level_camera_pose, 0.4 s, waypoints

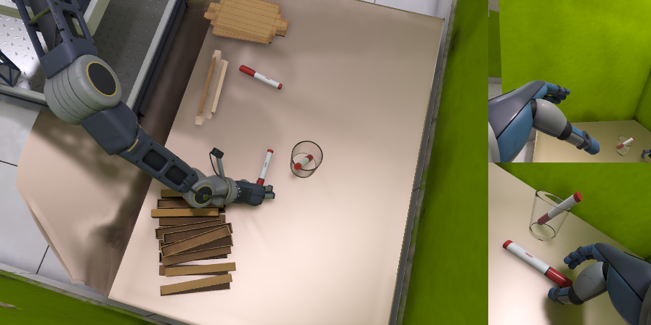R 19 1062 262, 21 92 32, 95 -11 -31, 47, tips 13 10 104, 20 69 105, 6 69 105, -9 34 55. L 45 606 873, 4 43 -90, -96 26 8, 81, tips 13 10 103, 18 -89 104, 3 -89 105, -11 -90 102. Camera 1091, -1 95 30, 100 2 0
R505766315521592532595489469047t500500500i500500500m500500500r500500500 L511651468504543410404526508081t500500500i500500500m500500500r500500500

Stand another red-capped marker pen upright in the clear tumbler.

R505769316521592532594489469032t500512499i500492499m500492499 L511652468
